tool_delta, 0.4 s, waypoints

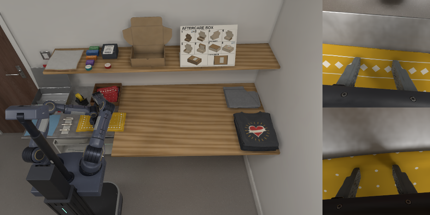R -577 1627 1359, 0 100 -4, 100 0 -1, 56. L -578 1626 1210, 0 100 3, -100 0 2, 55. Base. Camera 2449, -2 75 66, 100 3 0

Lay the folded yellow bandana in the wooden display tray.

R500500508 L500500509500500500500
